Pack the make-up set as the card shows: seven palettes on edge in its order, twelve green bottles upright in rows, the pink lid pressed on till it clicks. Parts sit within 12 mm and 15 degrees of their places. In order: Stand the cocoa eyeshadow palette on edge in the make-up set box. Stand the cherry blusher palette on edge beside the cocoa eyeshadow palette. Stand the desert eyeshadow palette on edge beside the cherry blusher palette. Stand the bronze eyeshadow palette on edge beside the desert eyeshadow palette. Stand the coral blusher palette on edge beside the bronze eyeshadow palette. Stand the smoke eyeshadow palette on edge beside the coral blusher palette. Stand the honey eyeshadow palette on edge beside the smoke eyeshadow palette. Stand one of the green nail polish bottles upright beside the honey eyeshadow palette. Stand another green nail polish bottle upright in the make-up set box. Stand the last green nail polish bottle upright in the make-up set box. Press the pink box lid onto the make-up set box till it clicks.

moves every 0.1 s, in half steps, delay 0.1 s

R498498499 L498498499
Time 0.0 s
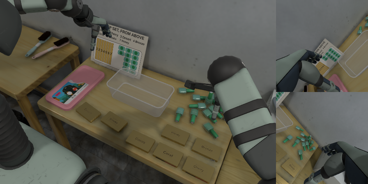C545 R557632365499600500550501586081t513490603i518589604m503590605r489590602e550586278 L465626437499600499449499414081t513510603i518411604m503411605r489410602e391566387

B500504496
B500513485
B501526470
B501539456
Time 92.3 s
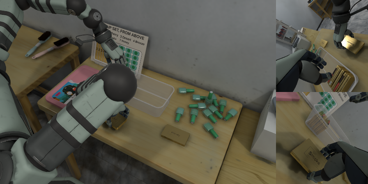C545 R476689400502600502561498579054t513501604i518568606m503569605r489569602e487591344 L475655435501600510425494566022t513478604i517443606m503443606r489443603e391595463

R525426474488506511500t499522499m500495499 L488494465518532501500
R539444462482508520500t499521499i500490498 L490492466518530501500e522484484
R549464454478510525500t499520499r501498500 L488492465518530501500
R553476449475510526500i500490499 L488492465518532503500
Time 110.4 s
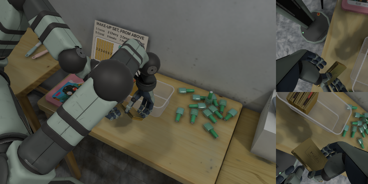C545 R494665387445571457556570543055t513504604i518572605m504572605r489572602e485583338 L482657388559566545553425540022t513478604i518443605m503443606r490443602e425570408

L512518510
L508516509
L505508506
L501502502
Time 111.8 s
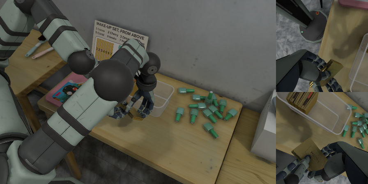C545 R495665387445571457556570543055t513505604i518572605m504572605r489572602e485583338 L485661390560567544553426540010t512473605i518451606m503450606r490451602e427573409

Lt504468483i499517492m500510495r500505498
Lt504469483i499517492r500506497
Lt505467481i498519491m501511495
Lt504467481
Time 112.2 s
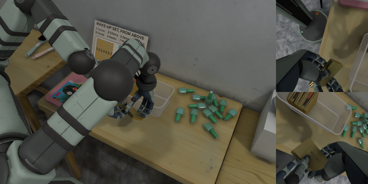C545 R494665387445571456556570544055t513504604i518572605m504572605r489572602e485583338 L485661390560567544553426540006t513470604i522452605m503451605r489451602e427573409

Rt501521498i499489499m499495500r501496500 Lt504469483i495517492m501509496r501506498
Lt504471485
Lt504472486i500517493
Lt504473487i500516493m501509496
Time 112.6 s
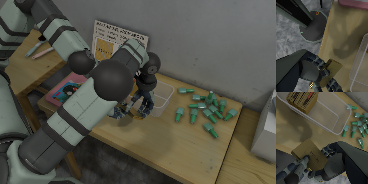C545 R495665387445571457556570544055t513504604i517572605m503572605r490572602e485583338 L485661390559567544554426540006t513470604i516451605m503451605r489452602e427573409

Lt503474487m501508496
L500496500t503475488i499515493r501505498
Lt503476489i502514494
hold
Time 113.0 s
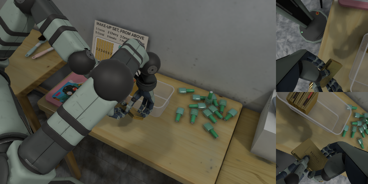C545 R495665387445571456556570544055t513504604i517572605m503572605r490572602e485583338 L485661390559567544554426540006t513470604i515451605m503451605r489452602e427573409

L498498499
hold
Rt500516499i500492499m500496499r500498500
Rt500505500i500497500m500499500r500499500
R498498499t500499500i500501500m500501500r500501500
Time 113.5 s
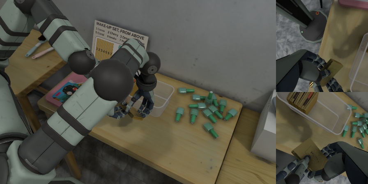C545 R495665387445571456556571544055t513504604i517572605m503572605r490572602e485583338 L485661390560567544553426540006t513471604i519452605m503451605r490451602e427573409

hold
Ri500501500m500501500r500501500
Rt500499500i500501500m500501500r500501500
Rt500498500i500503500m500503500r500503500 Lt501475488m500507497
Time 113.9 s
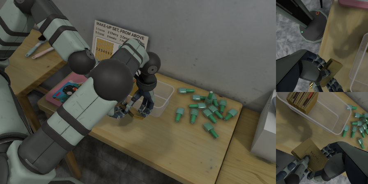C545 R495665387445571456556571543059t513502604i517573605m503574605r490573602e485583338 L485661390560567544553426540006t514471604i519452605m503451605r490452602e427573409

Rt500494500i500507500m500507500r500507500
Ri500507500m500507500r500508500
Rt500497500
hold
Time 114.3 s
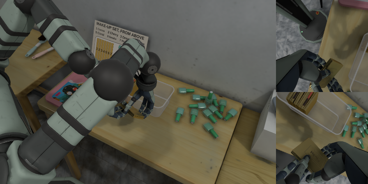C545 R495665387445571457556570543071t513497604i517580605m503580605r490581602e485583338 L485661390560567544553426541006t514470604i519451605m503452605r490452602e427573409

Rm501501500
hold
R500496500
R506492500
R532480485
R559472463 L499498502500498500500i498515493r501505498
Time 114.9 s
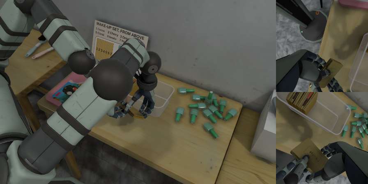C545 R495664387444571457556571543072t513497604i517581605m504581605r490582602e485583338 L485661390560567544553426541006t514470604i519451605m503452605r490452602e427573409

R572474440 L504496514496486501500e507510512
R569482429502496499500 L511494526494472500500e508514521
R554492437511488493500 L513492533492466500500
R536496450521480487500e524492420 L512494535491464502500
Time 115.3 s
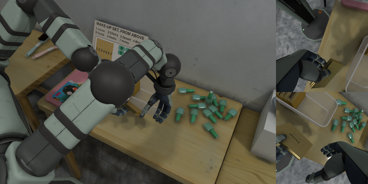C545 R510660376445572457556570545072t513497604i517581605m504581605r490582602e486581332 L487661393555568549549427548006t514471604i520452605m503452605r490452602e428574411

R519496466524476484500 L512492535491464502500
R509496478524476482500 L511494533492466500500
R502498486522478484500 L511494533492466500500
R500498492519482487500 L511496533492464500500
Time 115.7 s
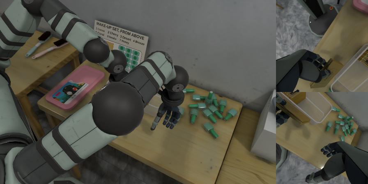C545 R516659368460584462554555564072t513497604i517581605m504581605r490582602e490579315 L490660401540572557534431564006t514471604i520452605m503452605r490452602e429576415

R500498494518482489500 L510498530492464500500
R500498494518482489500 L510498528492466500500
R498498493518484489500 L509498526492466500500
R496500493518484489500 L509498526491464502500
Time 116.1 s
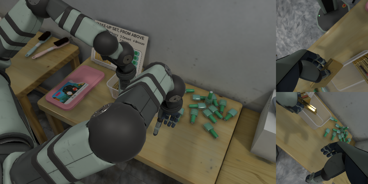C545 R518660367473592470548540578072t513497604i517581605m504581605r490582602e491579303 L492659408524576561516435575006t514471604i520452605m503452605r490452602e430579418

R498500493518482489500 L509500526491464502500
R500500494516482488500 L509502526492466500500
R498500493516482488500 L507500525492466500500
R498498493518482489500 L507500525492466500500
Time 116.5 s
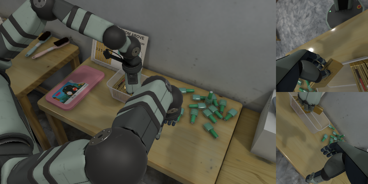C545 R518660365484597480540525588072t513497604i517581605m504581605r490582602e491581293 L494660413507580560495440580006t514471604i520452605m503452605r490452602e432582420

R498500493518484489500 L508500523492466500500
R498500493518484489500 L508502523490464499500e512526514
R498500493518482489500 L508502523490464499500
R498500493516484490500 L507502525492466500500
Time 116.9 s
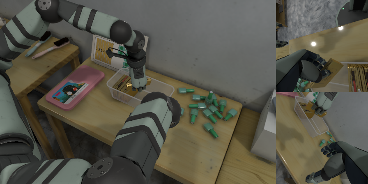C545 R518660364495600492530509595072t513497604i517581605m504581605r490582602e491585283 L496660418491584554474446580006t514471604i520452605m503452605r490452602e434586423

R497500495510490495500 L507500525492466500500
L506502523491466502500
L505502525491464502500t500474488i496515493m501507497r500506497
L507502525492464500500
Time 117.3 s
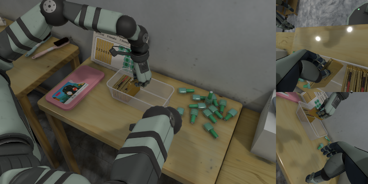C545 R519660363500600500522500597072t513497604i517581605m504581605r490582602e490589277 L497661423477587544454451574006t514471604i520452605m503452605r490452602e435590425

L507502525492466500500
L505502525492466500500t500473487i502514494r500503498
L505502525492466500500
L504500522492468500500
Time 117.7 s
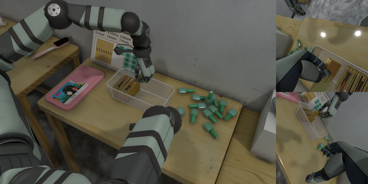C545 R519660363499600500522500597072t513497604i517581605m504581605r490582602e490589277 L499662428467589531436455562006t513470604i514451605m504453605r490455600e436594427

L500500513496480501500i500516493
hold
hold
hold
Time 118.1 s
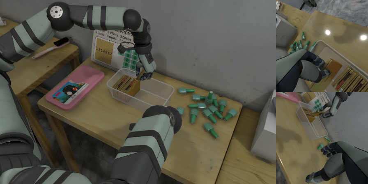C545 R519660364499600500522500597072t513497604i517581605m504581605r490582602e490589277 L500662431462590522427456553006t513470604i517451605m504452605r490454601e437596428

L496500501
hold
L495502503t500474487m500506497r501502499
hold
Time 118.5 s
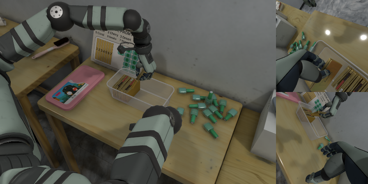C545 R519660363499600500522500597072t513497604i517581605m504581605r490582602e490589277 L500663431462590523427456553006t513470604i517451605m504452605r490454601e437596428

hold
hold
L492526498496504499500
L491556495493508496500
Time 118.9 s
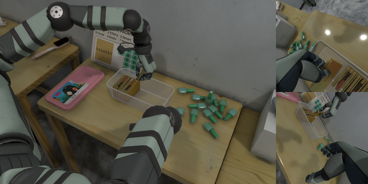C545 R519660363499600500522500597072t513497604i517581605m504581605r490582602e490589277 L500663431463590523427457553006t513470604i517451605m503452605r491453601e437596428

L492570500495506496500
L493568504e506548521
L491562503e506544516
L489554503
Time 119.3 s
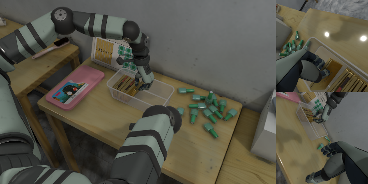C545 R519660364499600500522500597072t513497604i517581605m504581605r490582602e490588277 L499678431465591521429459557006t513470604i517451605m503452605r491453601e436603435

L489538503
L490522505
L493510504
hold
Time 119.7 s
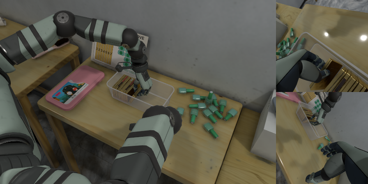C545 R519660363499600500522500597072t513497604i517581605m504581605r490582602e490589277 L497686431465591521429459557006t513470604i517451605m503452605r491453601e435608438

hold
Lt500474487m501508497r500502499
hold
hold
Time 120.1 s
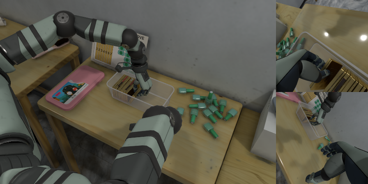C545 R519660363499600500522500597072t513497604i517581605m504581605r490582602e490589277 L497686431465591521429459557006t513470604i517451605m504452605r490453601e435608438

hold
L498496499
hold
hold
